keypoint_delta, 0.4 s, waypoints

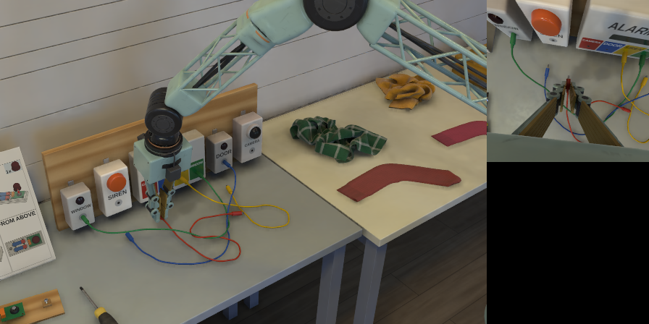R -211 1043 1306, -12 98 16, 80 0 60, 10. Camera 1127, 1 56 83, 100 -1 0

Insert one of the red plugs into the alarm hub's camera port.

R495503570506499508491499496
